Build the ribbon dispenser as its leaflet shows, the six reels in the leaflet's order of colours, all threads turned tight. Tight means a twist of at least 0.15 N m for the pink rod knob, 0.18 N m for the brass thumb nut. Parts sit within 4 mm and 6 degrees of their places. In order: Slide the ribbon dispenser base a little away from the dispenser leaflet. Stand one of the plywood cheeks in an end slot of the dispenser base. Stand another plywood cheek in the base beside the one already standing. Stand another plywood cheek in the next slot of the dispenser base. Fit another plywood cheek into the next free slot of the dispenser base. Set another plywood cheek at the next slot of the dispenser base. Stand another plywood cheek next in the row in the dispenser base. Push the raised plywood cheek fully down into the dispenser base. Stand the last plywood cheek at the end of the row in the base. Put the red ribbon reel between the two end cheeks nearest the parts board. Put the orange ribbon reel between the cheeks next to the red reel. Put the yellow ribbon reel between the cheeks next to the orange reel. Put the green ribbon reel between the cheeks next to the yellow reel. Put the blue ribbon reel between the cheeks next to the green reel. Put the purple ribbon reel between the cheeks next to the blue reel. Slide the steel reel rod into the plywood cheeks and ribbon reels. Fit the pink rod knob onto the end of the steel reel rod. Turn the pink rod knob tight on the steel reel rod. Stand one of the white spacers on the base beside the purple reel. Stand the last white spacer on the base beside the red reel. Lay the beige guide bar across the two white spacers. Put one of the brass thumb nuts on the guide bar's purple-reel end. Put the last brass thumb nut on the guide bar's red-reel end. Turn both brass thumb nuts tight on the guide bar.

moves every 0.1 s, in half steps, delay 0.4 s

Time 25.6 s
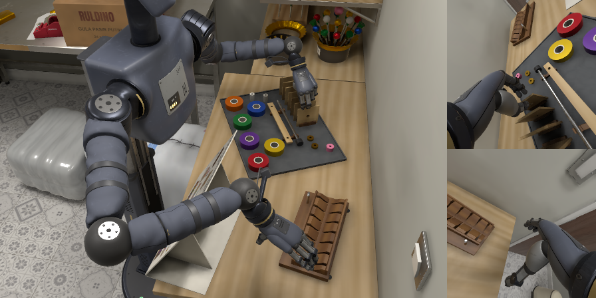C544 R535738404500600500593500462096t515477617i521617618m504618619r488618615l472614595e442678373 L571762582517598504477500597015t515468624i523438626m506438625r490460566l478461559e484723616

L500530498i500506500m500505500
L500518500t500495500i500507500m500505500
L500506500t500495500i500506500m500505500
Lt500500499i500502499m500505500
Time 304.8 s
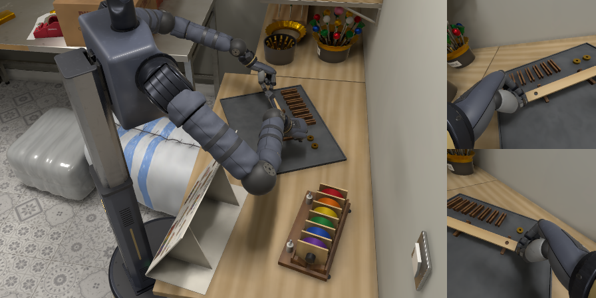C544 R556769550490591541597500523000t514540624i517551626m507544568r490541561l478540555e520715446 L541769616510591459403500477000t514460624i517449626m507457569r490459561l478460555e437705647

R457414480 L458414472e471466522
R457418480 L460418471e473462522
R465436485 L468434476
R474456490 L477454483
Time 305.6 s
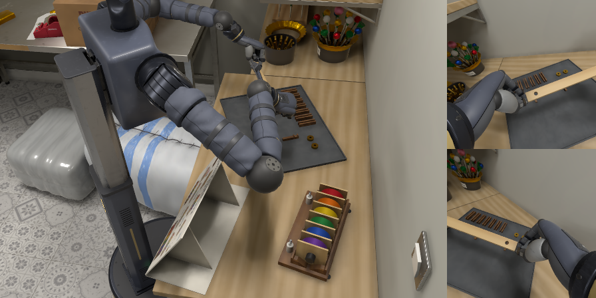C544 R544737543490591541597500522000t514540624i517551626m507544568r490541561l478540555e523701436 L528737608510591460403500477000t514460624i517449626m507457569r490459561l478460555e426691657

L499498494
hold
hold
hold
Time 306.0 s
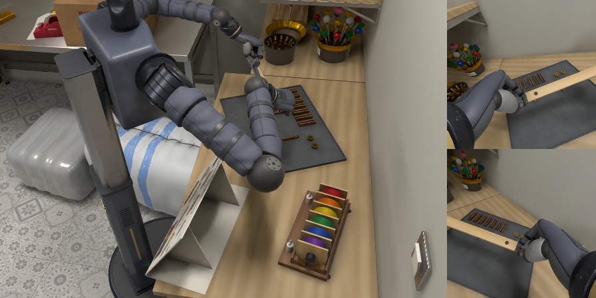C544 R542734542490591541597501523000t514540624i517551626m507544568r490541561l478540555e524700436 L526734608510591459403500477000t514460624i517449626m507457569r490459561l478460555e425690657

hold
B500500498
B500500495
B499500492
Li501503499 B499500489
B500500486
B500500485
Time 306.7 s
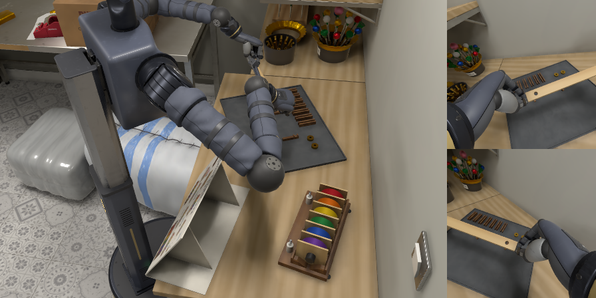C544 R542734542490591541597501523000t514540624i517551626m507544568r490541561l478540555e524700436 L526734608510591459403500477000t514460624i517449626m507457569r490459561l478460555e425690657

B500500485
B500500484
B500500483
B499500483
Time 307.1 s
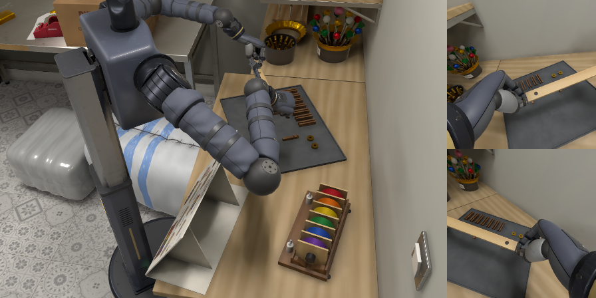C544 R542734538491591541598501519000t514540624i517551626m507544568r490541561l478540555e521700432 L529734604509591459402500480000t514460624i517449626m507457569r490459561l478460555e429690657

B499500483
B500500484
B500500485
B500500488
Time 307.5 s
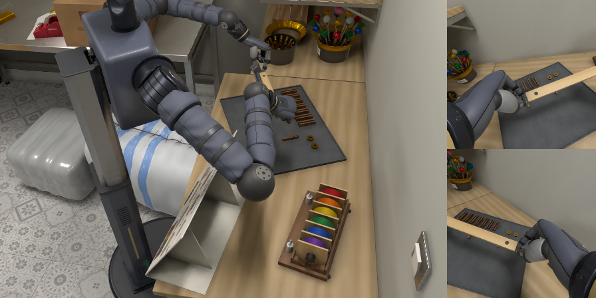C544 R543734532493591541599501515000t514540624i517551626m507544568r490541561l478540555e517700428 L533734599507591459401500484000t514460624i517449626m507457569r490459561l478460555e435690656

B500500490
B500500492
B500500495
B500500497
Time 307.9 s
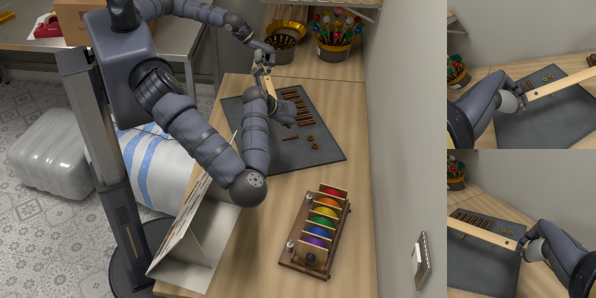C544 R544734526495591542599501510000t514540624i517551626m507544568r490541561l478540555e512700423 L536734594505591458401500489000t514460624i517449626m507457569r490459561l478460555e442690655

B499500496
B499500487
B500500474
L499498492 B500500460
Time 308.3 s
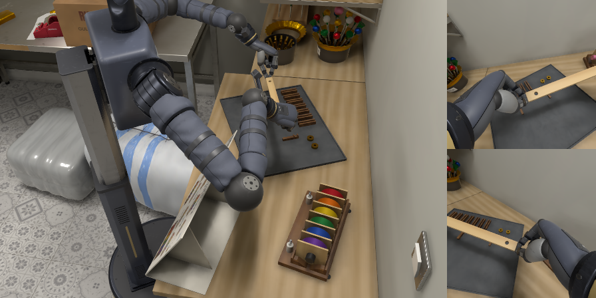C544 R544734523496591542600501508000t514540624i517551626m507544568r490541561l478540555e510700421 L538734591503591458400500492000t514460624i517449626m507457569r490459561l478460555e445690655

R499500498 L502500489 B500500450
B500500440
Rt501503498 B500500433
B500500428
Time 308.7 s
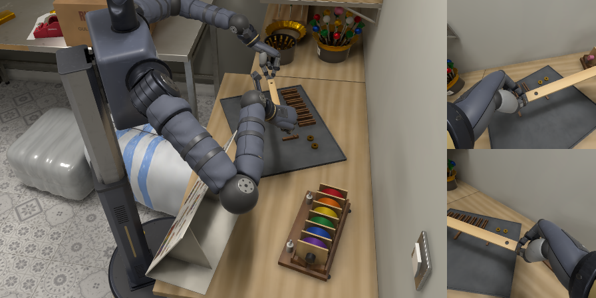C544 R543734519498591542600501504000t514540624i517551626m507544568r490541561l478540555e505700418 L540734587502591458400500495000t514460624i517449626m507457569r490459561l478460555e450690654

L496498493 B499500424
B499500422
R498500501502500499500 L497498492 B499500423
B500500426
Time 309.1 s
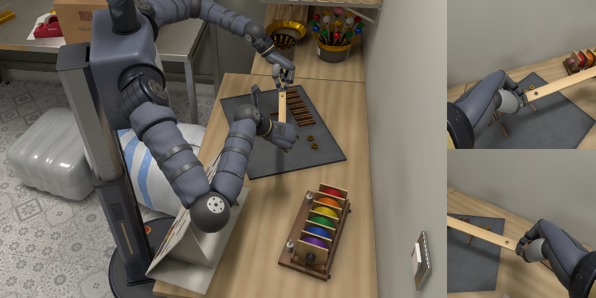C544 R541734498505591542599501487000t514540624i517551626m507544568r490541561l478540555e487700405 L550734565495591458401500512000t514460624i517449626m507457569r490459561l478460555e472690647

B499500432
R500498506 B499500439
B499500449
R501498508 L496498499 B499500460
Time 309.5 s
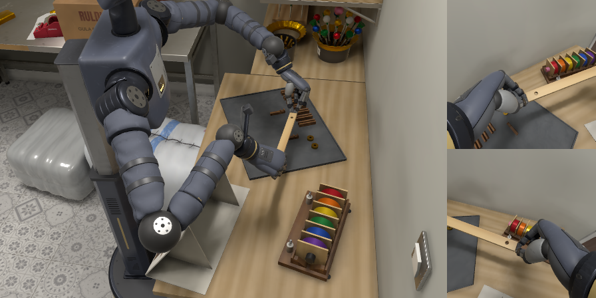C544 R533734471515591539593500465000t515540623i517551625m507544568r490541561l478540555e458700393 L556734534485591461406500535000t514460624i517449626m507457569r490459561l478460555e499690632

B499500472
L497500500 B500500484
R503498507500498500500 B504500495
R503498507 B516500501
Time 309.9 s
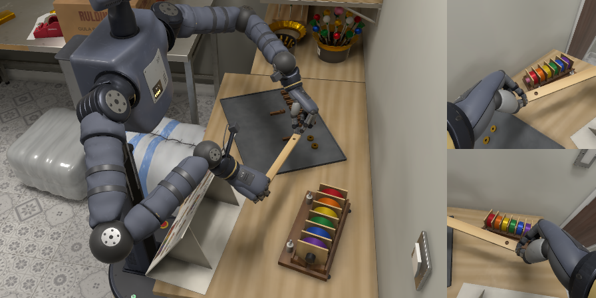C544 R521734451522591536585500448000t515540623i517551625m507544568r490541561l478540555e433700388 L556734509479591464414500551000t514460624i517449626m507457569r490459561l478460555e518690615

B532500503
L504504493 B545500506
B547500507
B540500506
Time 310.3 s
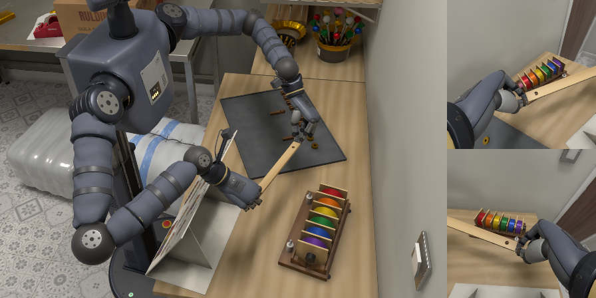C544 R517734445524591535582500443000t515540623i517551625m507544568r490541561l478540555e426700388 L555734501477591466417500556000t514460624i517449626m507457569r490459561l478460555e524690610

B526500505
hold
hold
hold
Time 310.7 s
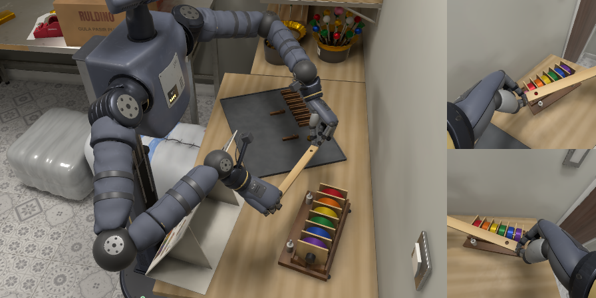C544 R533734440524591535582500443000t515539623i517551625m507544568r490541561l478540555e442700382 L571734495476591466417500556000t514460624i517449626m507457569r490459561l478460555e540690604

hold
Rt501504500
hold
hold
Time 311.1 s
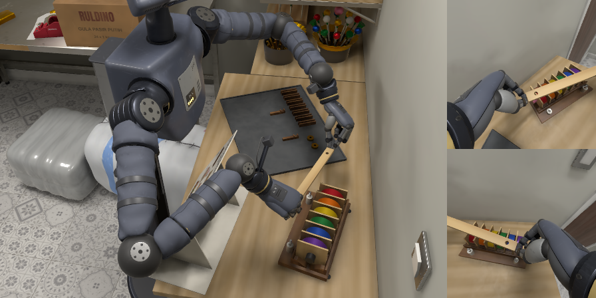C544 R542734439523591535583501444000t515539623i517551625m507544568r490541561l478540555e450700380 L579734495476591465417499555000t514460624i517449626m507457569r490459561l478460555e545690604

hold
Rt501510496i502490496
Rt502519493i503482492m500500499r500501499l500500499
Rt503523490i504478489m500500497r500501497l500501498
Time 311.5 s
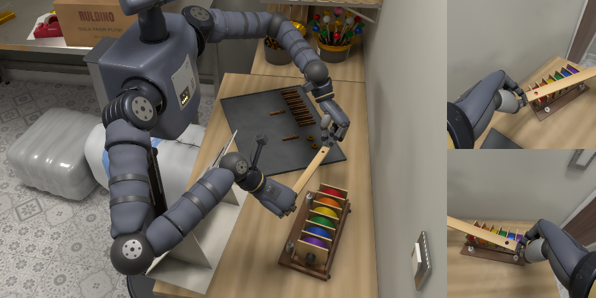C544 R540734439523591535583500444000t515540624i517551625m507544568r490541561l478540555e449700380 L578734495477591465417500556000t514460624i517449626m507457569r490459561l478460555e545690603

R501508496500496500500 L488508492499498502500
R491514489500492500500m500500497r500501497l501501498 L470514491499494502500
R481516485501488498500i504478490m500501498r500501498l500501498 L452516492497490501500
R478516483501488498500t504522491m500501498r500501498l500501498 L448518491498490499500
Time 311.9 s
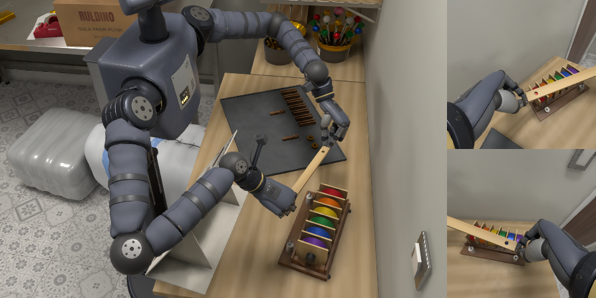C544 R539733439524591535583500444000t514541624i518550625m507544568r490541561l478540555e449700380 L577733495477591465417500556000t514460624i517449626m507457569r490459561l478460555e545690603

R485512490501492498500 L464514492500492500500
Rt504520492i504480491m500500498r500501498l500500499 L486506493
R503502502t503509496i502491496m500501497r500501498l500501498
Rt503501499i501499500m500501498
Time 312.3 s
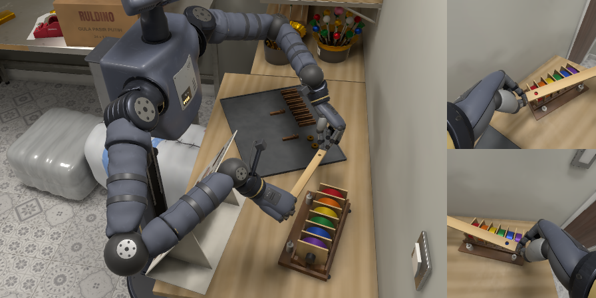C544 R538736436522591536585500448000t513542623i517550625m507544564r490543557l478541552e444697379 L573736494478591464415500552000t514460624i517449626m507457569r490459561l478460555e544693604

R499498504500498500500m500499502r500499502l501499501
Rm500498505r500498504l501498503
Rt501503499m500499505l501498504
Rm500500504r500499503
